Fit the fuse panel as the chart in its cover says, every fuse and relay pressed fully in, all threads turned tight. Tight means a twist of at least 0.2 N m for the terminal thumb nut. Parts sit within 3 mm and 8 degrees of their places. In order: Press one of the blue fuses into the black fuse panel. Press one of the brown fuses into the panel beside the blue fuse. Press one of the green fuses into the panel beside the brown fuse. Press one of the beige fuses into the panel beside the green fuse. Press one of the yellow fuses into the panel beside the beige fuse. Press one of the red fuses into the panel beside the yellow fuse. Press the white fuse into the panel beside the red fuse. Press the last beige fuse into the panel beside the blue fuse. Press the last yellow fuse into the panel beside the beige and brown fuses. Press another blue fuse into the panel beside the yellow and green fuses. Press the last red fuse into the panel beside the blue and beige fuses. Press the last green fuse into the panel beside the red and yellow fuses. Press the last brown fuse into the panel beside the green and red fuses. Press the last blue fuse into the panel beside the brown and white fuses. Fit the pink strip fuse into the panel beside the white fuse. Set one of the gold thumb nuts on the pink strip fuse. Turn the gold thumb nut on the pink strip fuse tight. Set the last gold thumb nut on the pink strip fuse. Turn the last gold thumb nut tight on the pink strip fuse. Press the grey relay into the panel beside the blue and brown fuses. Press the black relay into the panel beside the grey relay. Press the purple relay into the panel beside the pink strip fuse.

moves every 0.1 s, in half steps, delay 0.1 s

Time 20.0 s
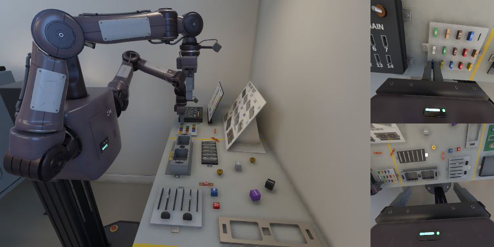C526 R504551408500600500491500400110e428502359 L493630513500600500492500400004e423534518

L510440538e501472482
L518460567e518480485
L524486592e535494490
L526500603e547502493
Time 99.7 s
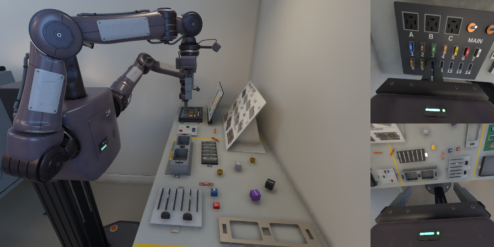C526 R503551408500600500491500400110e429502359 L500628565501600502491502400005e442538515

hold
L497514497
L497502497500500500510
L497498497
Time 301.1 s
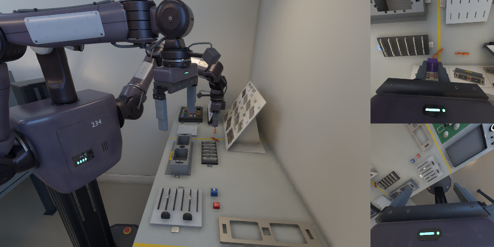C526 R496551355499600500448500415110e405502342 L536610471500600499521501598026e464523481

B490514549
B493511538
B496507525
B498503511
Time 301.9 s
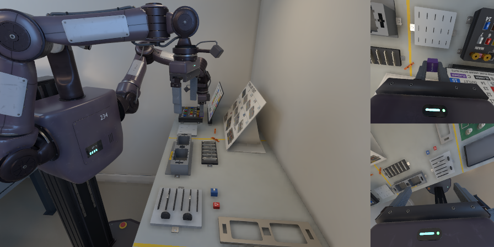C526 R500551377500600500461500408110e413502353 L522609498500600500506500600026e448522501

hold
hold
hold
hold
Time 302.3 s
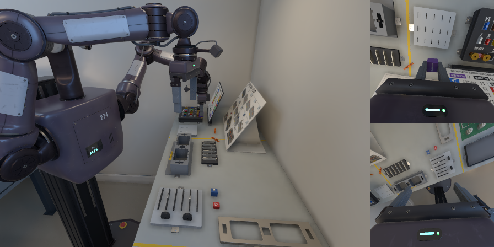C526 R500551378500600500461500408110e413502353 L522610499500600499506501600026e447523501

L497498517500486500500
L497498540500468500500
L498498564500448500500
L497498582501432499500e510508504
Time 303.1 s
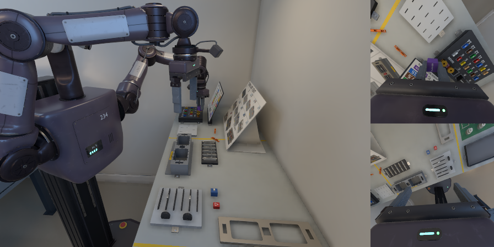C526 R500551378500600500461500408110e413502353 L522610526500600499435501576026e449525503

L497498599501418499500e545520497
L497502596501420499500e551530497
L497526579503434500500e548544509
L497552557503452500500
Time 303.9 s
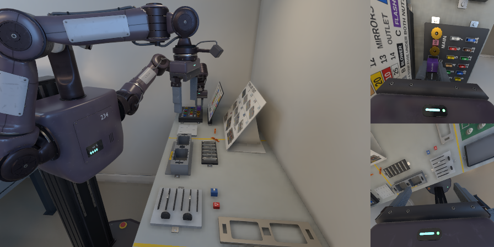C526 R500551378500600500461500408110e413502353 L523622553500600500400500509026e462539506

hold
hold
hold
L493506501
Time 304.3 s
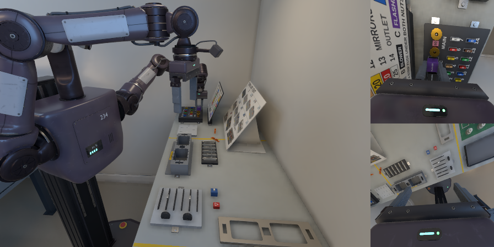C526 R500551378500600500461500408110e413502353 L523622553500600500400500509026e462539506

L490512504
L492510503
L494504500
L496502499
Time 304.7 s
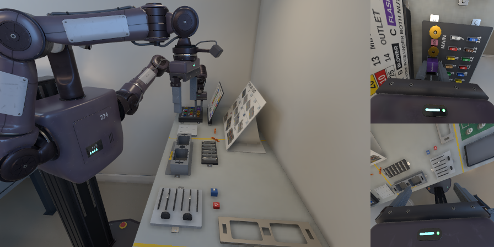C526 R500551378500600500461500408110e413502353 L522624554500600500400500509026e461540507

L497502497
hold
L500500497
L500500500
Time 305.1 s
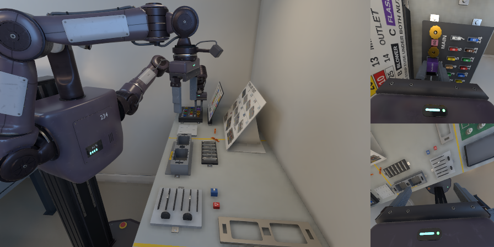C526 R500551378500600500461500408110e413502353 L522625554500600500400500509026e462540507

R497500500 L497500503
L494500503
L493500501
L493500499
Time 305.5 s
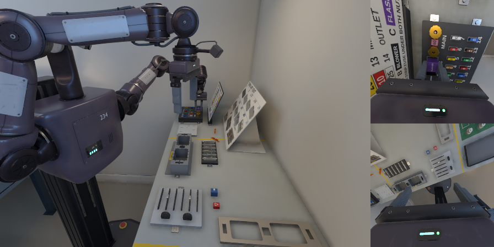C526 R500551378500600500461500408110e413502353 L522625554500600499400500510026e462540507

L493500496
L494500494
L497500494
L499500496
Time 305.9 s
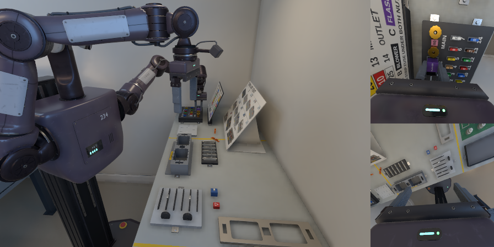C526 R500551378500600500461500408110e413502353 L522625554500600500400500509026e461540508

L500502497
L499510499
L496516499
L496514499
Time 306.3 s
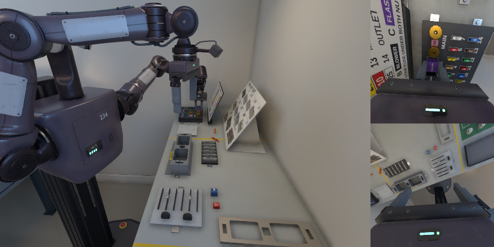C526 R500551378500600500461500408110e413502353 L522626554500600500400500509026e462540507

hold
hold
L496522499
L496530499500500500500
L496536499
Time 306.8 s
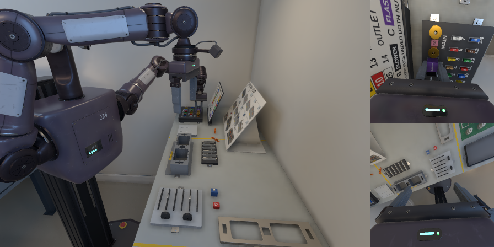C526 R500551378500600500461500408110e413502354 L522626554500600500400500509026e462541508

L496544499
L496540499
hold
hold
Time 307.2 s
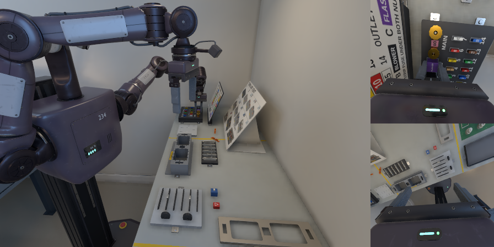C526 R499551377500600500461500408110e414502354 L522627554501600501400501509026e462542508

L496518499499500501500
L496502499500500500510
L496498499501500499507
hold
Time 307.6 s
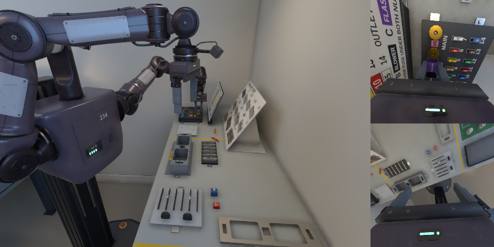C526 R500551378499600500461500408110e414502354 L522627554500600501400500509026e461541508

hold
hold
hold
hold
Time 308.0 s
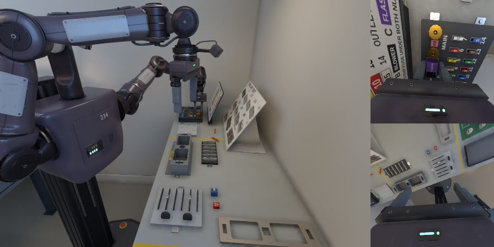C526 R500551378500600500461500408110e413502353 L522627554501600502400501509033e460541508

hold
L497484497
L494466497500500500503
L486446500
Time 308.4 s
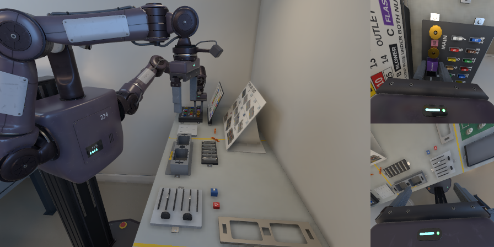C526 R500551378500600500461500408110e413502353 L522625554501600502400501509033e460540508

L473432498500500500514
L453430501
L434438504499500499509e455454488
L428444504
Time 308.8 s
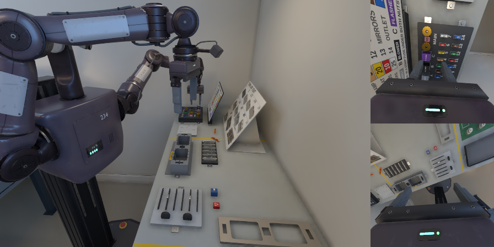C526 R500551378500600500461500408110e413502353 L515611554501600502400501509054e455533506

L434450504500500500504
L450462501
L467474501
L483486500
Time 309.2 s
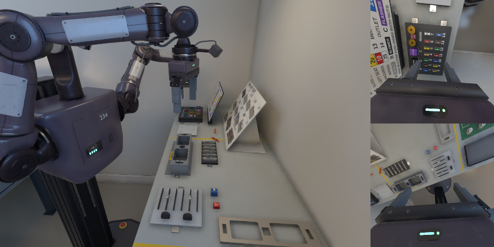C526 R500551378500600500461500408110e413502353 L503602555502600502400502509060e444525504

hold
L496500499
R496498499
hold
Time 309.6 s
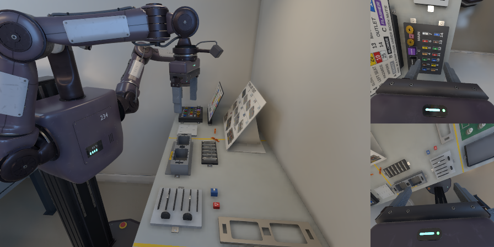C526 R500551378500600500461500408110e413502353 L501601556501600501400501509060e442523503

hold
hold
hold
hold
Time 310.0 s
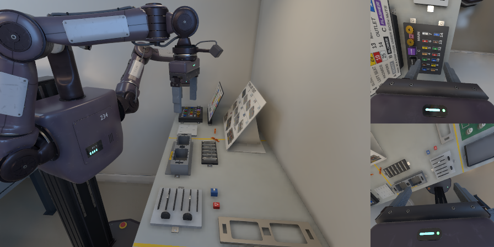C526 R500551378500600500461500408110e413502353 L501601556501600502400501509060e442524503

done
